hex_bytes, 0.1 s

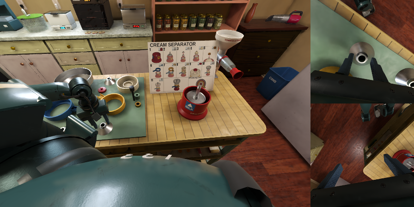R 362 164 73, 0 100 0, -86 0 51, 110. L -253 474 298, 3 100 -5, -91 0 -41, 45. Base. Head 31 48. Camera 527, 0 74 67, 100 0 0

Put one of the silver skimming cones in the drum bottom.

8008008008008008000007FA7FF82980080080096F800800800800800
